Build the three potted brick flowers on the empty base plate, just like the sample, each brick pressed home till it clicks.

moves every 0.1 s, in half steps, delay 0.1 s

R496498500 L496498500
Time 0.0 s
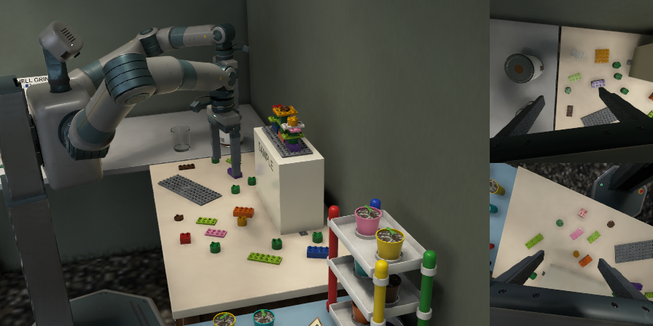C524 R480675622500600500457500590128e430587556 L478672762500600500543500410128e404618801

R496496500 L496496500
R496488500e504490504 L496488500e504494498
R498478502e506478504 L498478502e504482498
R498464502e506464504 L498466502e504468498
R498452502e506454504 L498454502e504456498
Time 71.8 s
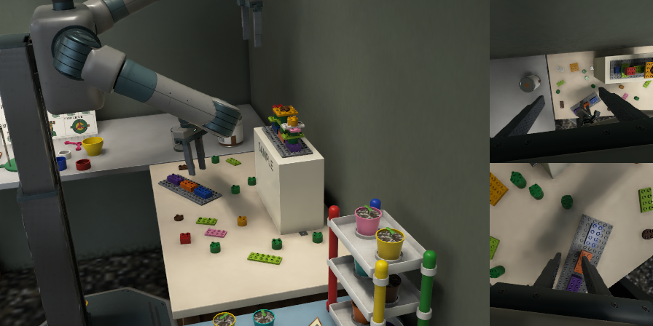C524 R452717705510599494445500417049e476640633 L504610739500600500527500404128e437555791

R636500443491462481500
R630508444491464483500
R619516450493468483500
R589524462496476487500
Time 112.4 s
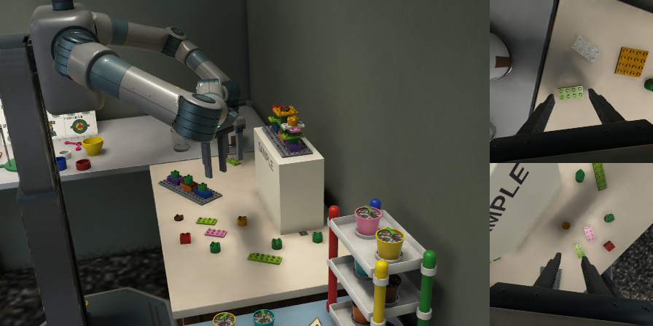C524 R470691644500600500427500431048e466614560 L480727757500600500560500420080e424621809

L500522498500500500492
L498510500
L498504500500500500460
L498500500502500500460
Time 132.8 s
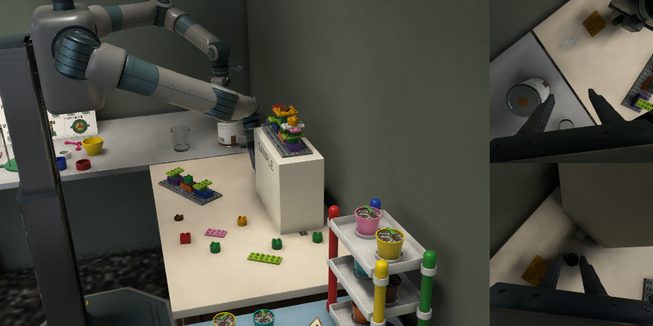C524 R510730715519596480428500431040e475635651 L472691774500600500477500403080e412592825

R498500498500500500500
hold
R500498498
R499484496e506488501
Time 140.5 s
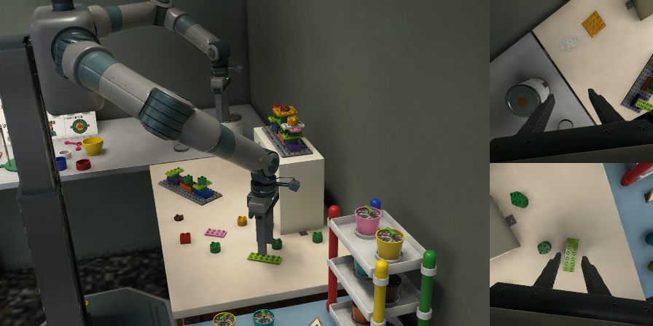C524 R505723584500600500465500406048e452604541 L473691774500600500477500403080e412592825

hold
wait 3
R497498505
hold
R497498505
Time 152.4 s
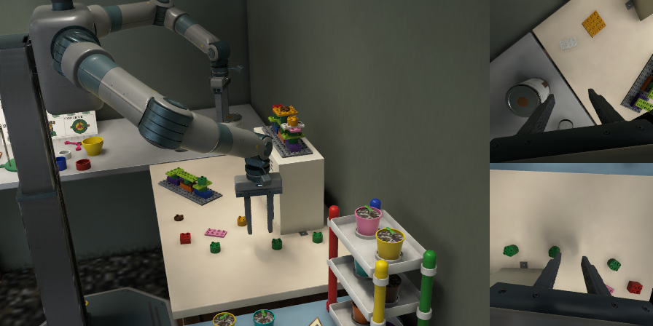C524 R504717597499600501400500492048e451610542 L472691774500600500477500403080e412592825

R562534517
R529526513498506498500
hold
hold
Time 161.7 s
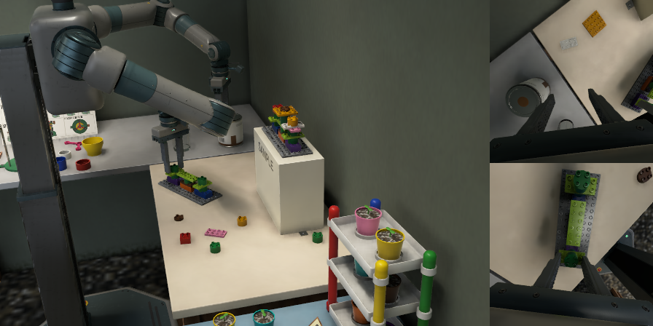C524 R427718716500600500425500433048e472644644 L472691774500600500477500403080e412592825

R501470492
R508458474
R515452450500496500500
R527460416500490500500
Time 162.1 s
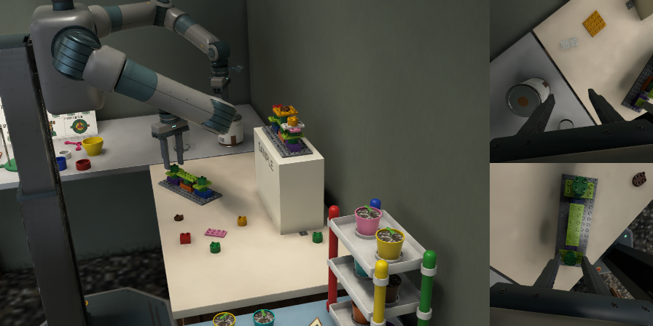C524 R428714714500600500426500433048e473643644 L472691774500600500477500403080e412592825

R537474388500486500500
R545490368500482500500e533460366
R548498359500480500500e526456353
R547504357500478500500
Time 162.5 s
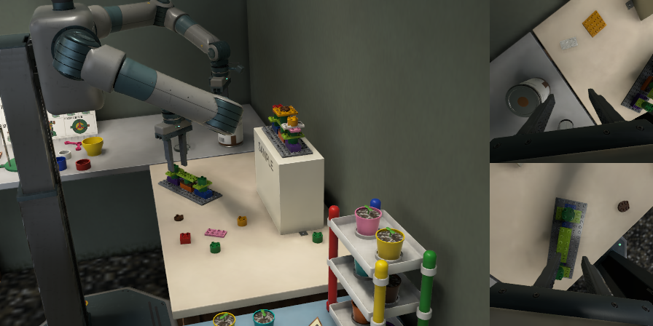C524 R434710698500600500431500428048e478637629 L472691774500600500477500403080e412592825

R547506357500478500500
R547508357500478500500
R547508357498476500500
R547510357498476500500
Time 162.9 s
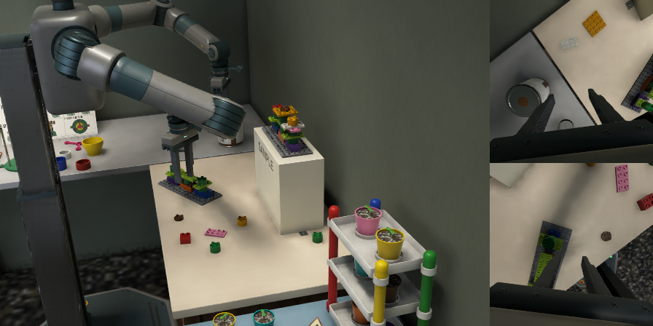C524 R441711676500600501440501420048e480631604 L472691774500600500477500403080e412592825

R549510357498474500500
R547512357500476500500
R547510357500476498500
R547512357500476498500e440436360
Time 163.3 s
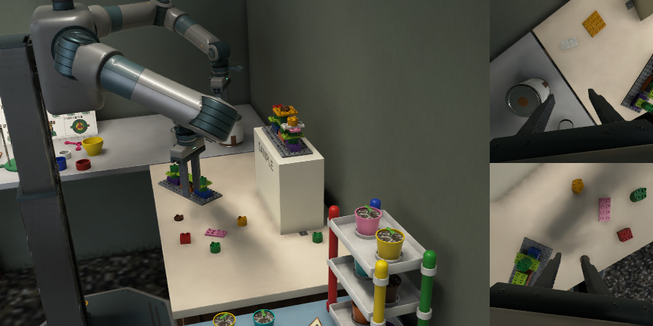C524 R449713653500600500451500413048e475622579 L472691774500600500477500403080e412592825

R548512359500476498500
R548512359500476500500
R548512359500476500500
R548514359498478500500
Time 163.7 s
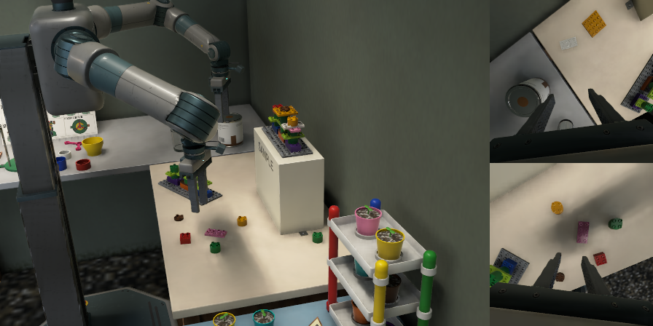C524 R457715631500600501463501407048e465612557 L472691774500600500477500403080e412592825

R548518359498478500500
R547524365500480500500
R542528374500482500500
R533532403500486498500
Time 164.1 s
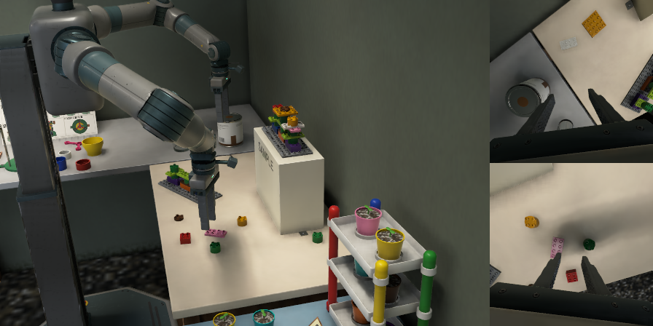C524 R465718610499600500474500403048e451605541 L472691774500600500477500403080e412592825

R522530433500490498500
R510522464e495496497
Re505496503
R499502496498498498500
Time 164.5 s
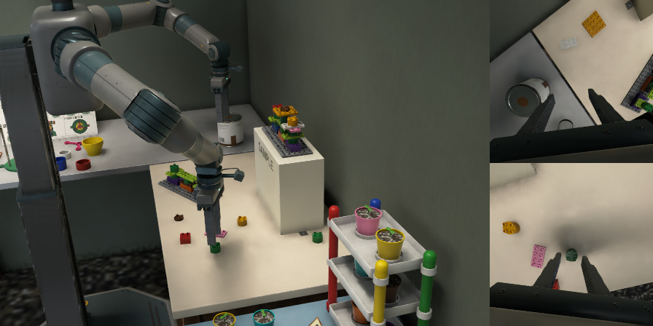C524 R469723599500600501480501402048e445603536 L472691774500600500477500403080e412592825

hold
hold
R498498500500500500500
hold
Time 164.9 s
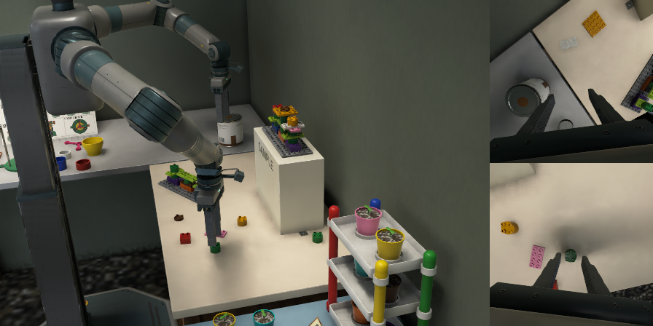C524 R469723598500600500480500402048e445603536 L472691774500600500477500403080e412592825

hold
R498516502500498500500
R497532505500496500500
R497544505
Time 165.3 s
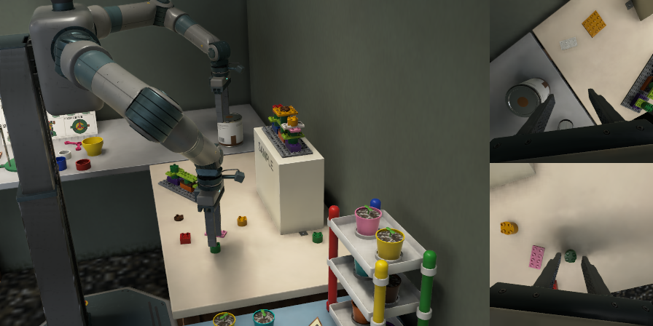C524 R469724598500600500481500402048e445603536 L472691774500600500477500403080e412592825

R498544502
R498534500
R498522500500498500492
hold
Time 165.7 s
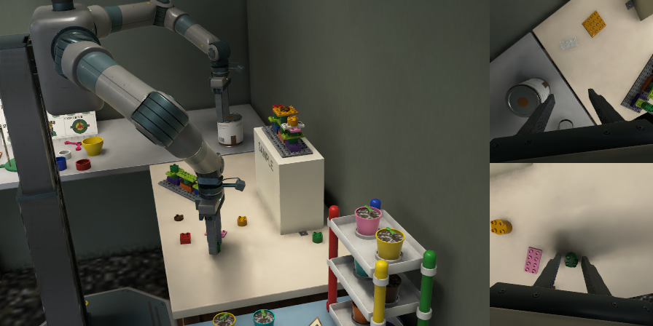C524 R469731599500600500482500402048e448606539 L473691774500600500477500403080e412592825

R498502500500498500460
hold
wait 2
R498496500
R498484500
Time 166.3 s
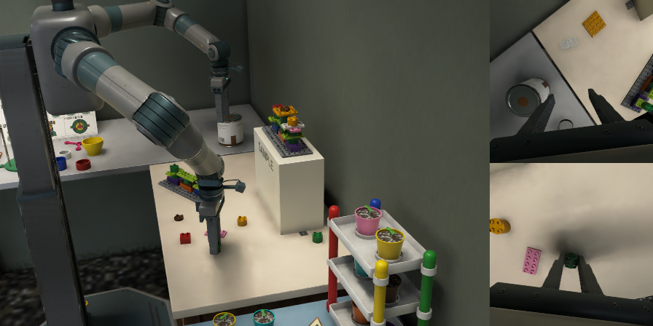C524 R469732599500600500483500401031e449607539 L472691774500600500477500403080e412592825

R496468503500502498500
R488446514500504498500
R475432529500506500500
R456434559500510500500
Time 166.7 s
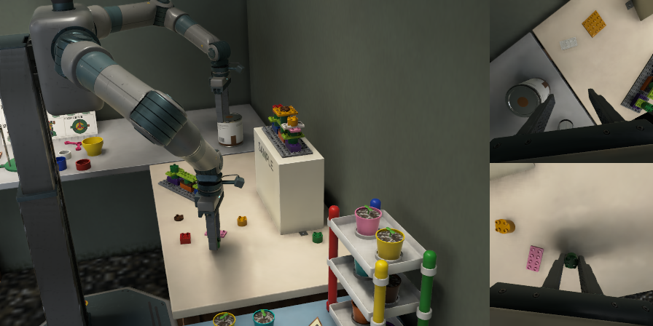C524 R468727600500600500482500402031e447605538 L473691774500600500477500403080e412592825

R436446585500516500500
R424462607500520500500
R420472620500522502500
R423476626500524502500e577550586
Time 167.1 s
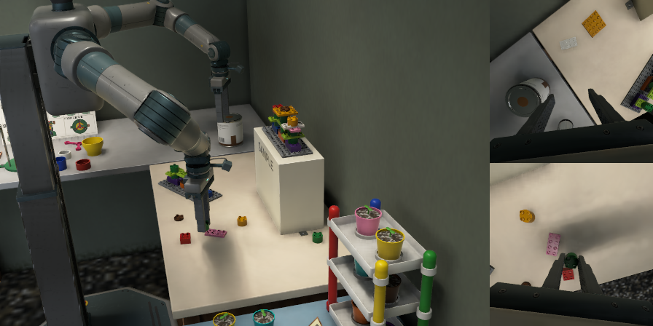C524 R459719612501600500474500404031e449606540 L472691774500600500477500403080e412592825

R426478629500524502500e583554601
R433480634500526500500
R439480637500526500500
R448482640500528500500
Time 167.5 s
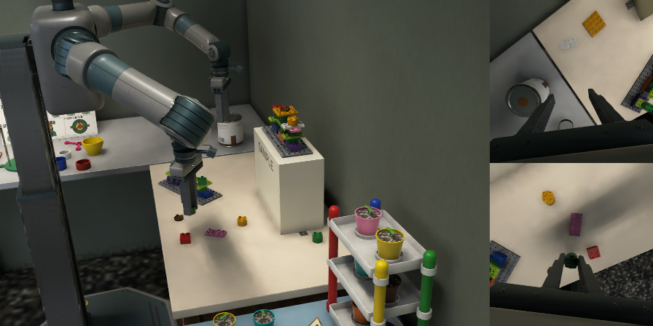C524 R448715633500600500461500408031e462614554 L473691774500600500477500403080e412592825

R455482642502528500500
R463482643502528500500
R468482646502526500500
R478482646502526500500e542544663
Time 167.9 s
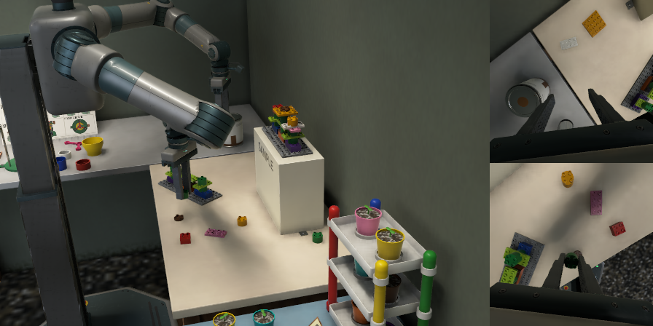C524 R442713655500600500448500415031e473625576 L472691774500600500477500403080e412592825

R484484647500526500500
R492484648500526500500
R499486649502524500500
R504492644502522500500
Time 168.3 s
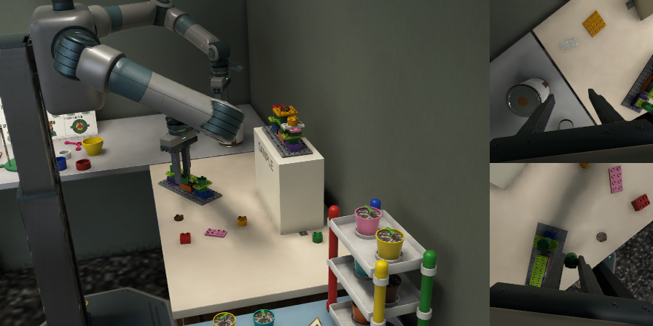C524 R440711678500600499436500423031e479632601 L472691774500600500477500403080e412592825

R506502633502520500500
R506512603502516500500
R504520568
R502518534502506500500
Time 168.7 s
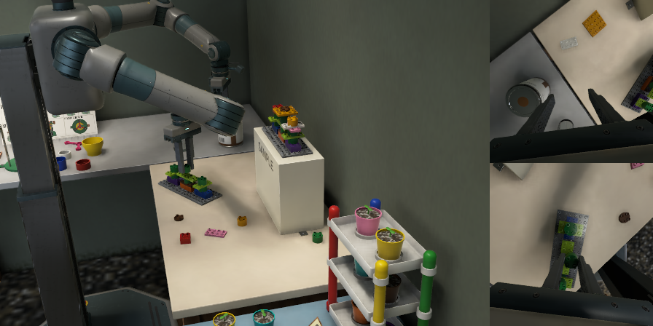C524 R441711698500600500429500430031e479635622 L472691774500600500477500403080e412592825

R500512512
hold
hold
hold
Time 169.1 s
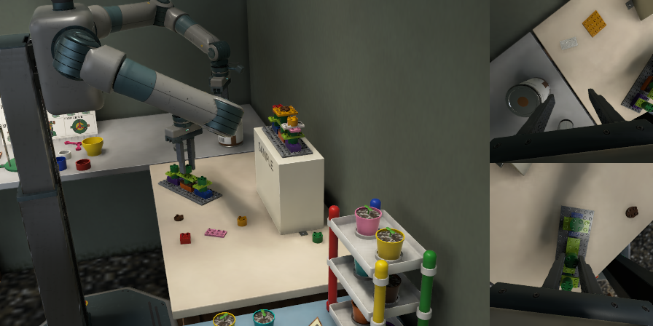C524 R441713701500600500427500431031e478637625 L472691774500600500477500403080e412592825

hold
R500506498
R499514496500498500500
R499518496
R497516496
R498512498
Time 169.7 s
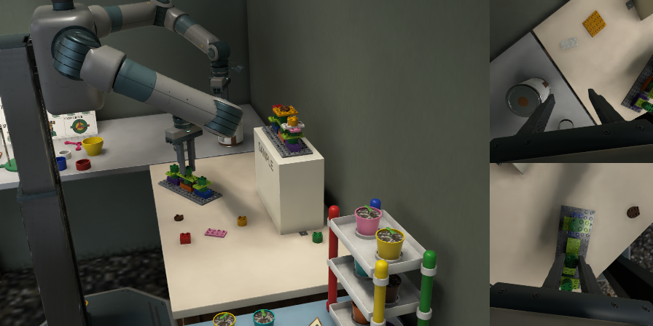C524 R441715701500600500428500431031e478638625 L472691774500600500477500403080e412592825

R500510498
R500514498
R500520498
R500522498
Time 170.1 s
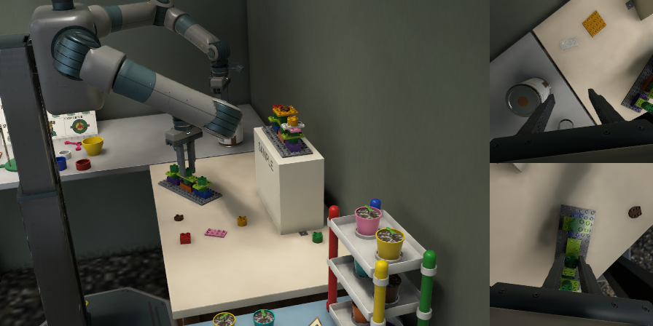C524 R441717701500600500428500431031e477639625 L472691774500600500477500403080e412592825

R500520498
R500508498
R500502498
R500500498
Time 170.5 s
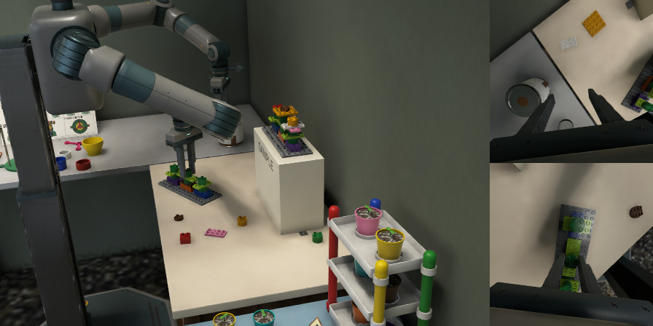C524 R441717701500600500428500431031e477639625 L472691774500600500477500403080e412592825

hold
hold
hold
R498498498
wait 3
R500498498500500500518
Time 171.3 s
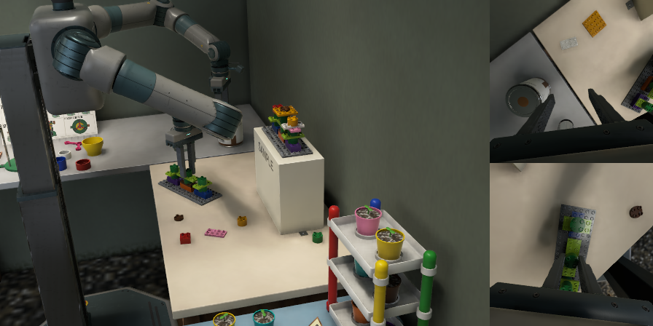C524 R441717701500600500428500431031e477639625 L472691774500600500477500403080e412592825

hold
R500496498
R500494498
R499484496
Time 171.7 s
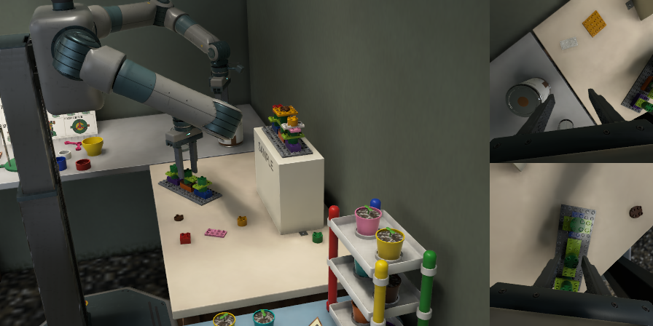C524 R441717701500600500428500431049e477639625 L472691774500600500477500403080e412592825

R499474494
R507458482
R514450467
R531458435
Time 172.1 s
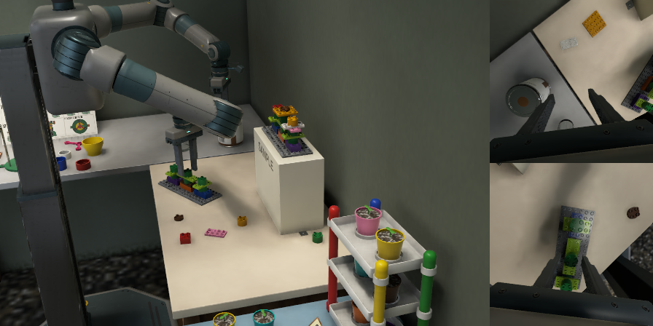C524 R441714700500600500428500431049e478638625 L472691774500600500477500403080e412592825

R544474407
R550492383
R550502371
R542510364500504500500
